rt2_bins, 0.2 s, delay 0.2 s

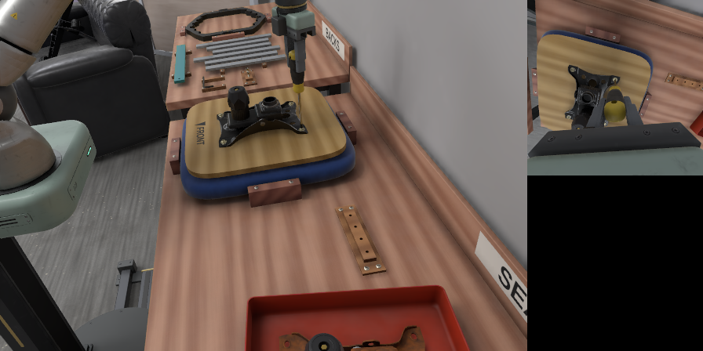R 647 158 258, 0 0 -100, 32 -95 0, 31. Base. Camera 492 -770 624, 4 81 -58, 99 -13 -11

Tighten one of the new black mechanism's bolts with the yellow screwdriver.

0 129 127 128 128 128 217 205 128 128 128
